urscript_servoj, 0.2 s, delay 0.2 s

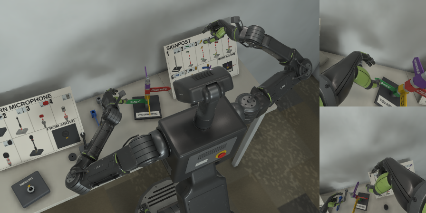R joints 91 80 -40 133 -89 78 -79, 381 -221 499, 33 70 -64, 90 -43 0, 26, tips 15 18 124, 15 76 126, 6 43 74, -10 40 66, -21 39 60. L joints 16 51 -34 130 19 -55 102, 465 145 167, 32 -68 -66, -90 -43 0, 53, tips 15 -12 124, 23 -79 125, 6 -81 125, -10 -40 66, -21 -39 60. Torso joints 460. Base. Camera -491 480 1590, 48 -28 -83, -44 -90 5
servoj([1.5920, 1.3883, -0.7008, 2.3170, -1.5530, 1.3660, -1.3847]) # right
rq_move(185) # right
set_thumb([0.015, 0.018, 0.124]) # right
set_index([0.015, 0.076, 0.126]) # right
set_middle([0.006, 0.043, 0.074]) # right
set_ring([-0.010, 0.040, 0.066]) # right
set_little([-0.021, 0.039, 0.060]) # right
servoj([0.2862, 0.8959, -0.5920, 2.2672, 0.3379, -0.9645, 1.7773]) # left
rq_move(115) # left
set_thumb([0.015, -0.012, 0.124]) # left
set_index([0.023, -0.079, 0.125]) # left
set_middle([0.006, -0.081, 0.125]) # left
set_ring([-0.010, -0.040, 0.066]) # left
set_little([-0.021, -0.039, 0.060]) # left
set_torso([0.460])
set_base([0.000, 0.000, 0.0000])

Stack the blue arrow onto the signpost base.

servoj([1.5933, 1.3861, -0.7007, 2.3154, -1.5532, 1.3683, -1.3845]) # right
rq_move(186) # right
servoj([0.1604, 0.6550, -0.5702, 2.2167, -0.1664, -1.3431, 2.0560]) # left
rq_move(134) # left
set_thumb([0.015, -0.017, 0.124]) # left
set_index([0.023, -0.077, 0.125]) # left
set_middle([0.006, -0.078, 0.125]) # left
set_base([0.000, 0.000, 0.0001])
